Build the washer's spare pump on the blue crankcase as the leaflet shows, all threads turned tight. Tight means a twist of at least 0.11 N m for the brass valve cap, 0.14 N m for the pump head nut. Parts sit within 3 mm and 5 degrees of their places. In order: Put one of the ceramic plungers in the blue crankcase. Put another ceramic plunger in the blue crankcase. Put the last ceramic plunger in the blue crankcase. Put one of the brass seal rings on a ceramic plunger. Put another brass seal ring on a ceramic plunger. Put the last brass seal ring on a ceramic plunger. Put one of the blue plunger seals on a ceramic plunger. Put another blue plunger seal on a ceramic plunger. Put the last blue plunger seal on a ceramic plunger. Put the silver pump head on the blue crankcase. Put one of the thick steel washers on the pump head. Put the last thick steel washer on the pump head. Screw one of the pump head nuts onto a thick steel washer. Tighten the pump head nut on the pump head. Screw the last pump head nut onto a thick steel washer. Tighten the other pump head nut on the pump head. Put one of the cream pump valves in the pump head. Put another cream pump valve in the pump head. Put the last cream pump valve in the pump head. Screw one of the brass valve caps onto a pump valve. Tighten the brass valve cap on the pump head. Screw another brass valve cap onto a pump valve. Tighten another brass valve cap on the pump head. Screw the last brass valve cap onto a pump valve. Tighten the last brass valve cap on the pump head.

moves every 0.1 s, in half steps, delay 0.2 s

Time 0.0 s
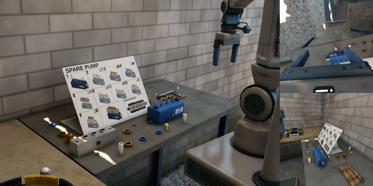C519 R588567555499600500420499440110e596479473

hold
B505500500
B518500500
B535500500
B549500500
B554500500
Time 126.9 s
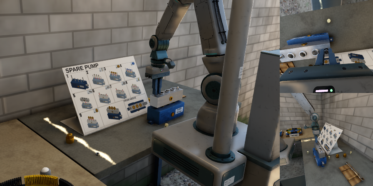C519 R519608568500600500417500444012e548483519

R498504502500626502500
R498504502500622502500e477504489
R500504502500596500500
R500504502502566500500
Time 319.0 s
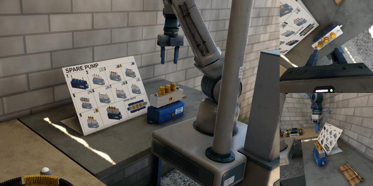C519 R533576583500600500598500521050e522491499

done
